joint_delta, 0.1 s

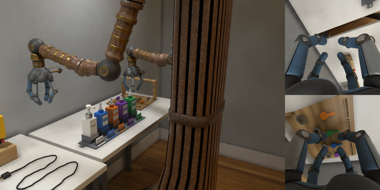R joints -19 0 35 96 -4 -94 -49, 526 -381 128, 1 -7 -100, 84 55 -3, 46, tips 0 -33 179, 32 0 179, 0 33 179, -33 0 179. L joints 31 13 -22 95 5 -107 17, 614 363 235, 0 0 -100, -91 -43 0, 50, tips 0 35 178, 34 0 179, 0 -35 179, -35 0 179. Torso joints 643. Base. Camera -549 1271 698, 49 -82 -30, -86 -52 0

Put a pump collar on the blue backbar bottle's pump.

R516496510449482563538501i500500500m500500500r500500500 L500501500498500501500501i500500500m500500500r500500500 B500500500
